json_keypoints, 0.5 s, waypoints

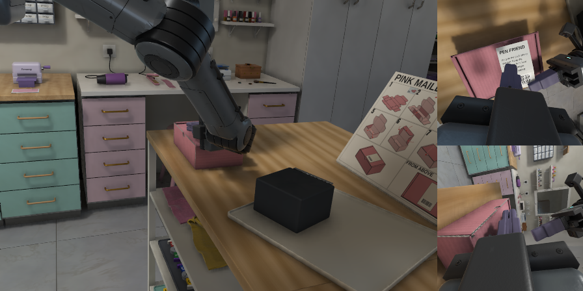R 476 76 961, -25 95 -17, -4 16 99, 0. L 544 141 1009, 25 -36 -90, -39 -89 25, 0. Base. Camera 202 -924 1276, 31 89 -33, 95 -31 6
{"right": {"points": [506.4, -38.2, 981.6, 476.5, 74.5, 951.3, 475.7, 77.8, 971.2]}, "left": {"points": [514.3, 184.3, 1116.6, 540.5, 132.4, 1011.1, 548.2, 150.2, 1006.2]}, "base": [0.0, 0.0, 0.000]}

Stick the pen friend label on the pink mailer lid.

{"right": {"points": [505.8, -39.7, 967.6, 476.2, 72.8, 936.1, 475.2, 76.5, 958.5]}, "left": {"points": [543.4, 138.9, 1063.2, 570.1, 87.2, 957.8, 577.7, 105.2, 952.8]}, "base": [-0.1, -0.2, 0.000]}
